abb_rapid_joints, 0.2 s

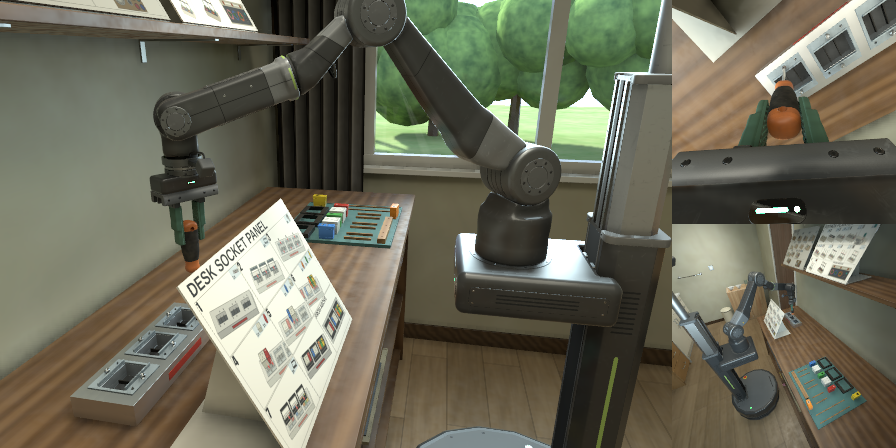R joints -27 55 53 0 72 58, 671 240 221, 0 0 -100, 51 86 0, 31. Torso joints 520. Base. Camera 216 1050 541, 20 -93 -32, -98 -21 0
MoveAbsJ [-27.1,55.3,53.0,-0.1,71.6,58.2], vmax, fine, tool0;
g_MoveTo 30.8;
Set_torso [519.7];
Set_base [0.0,0.0,0.0];

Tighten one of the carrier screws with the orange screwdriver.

MoveAbsJ [-27.2,55.3,53.3,-0.1,71.4,61.1], vmax, fine, tool0;
g_MoveTo 21.4;
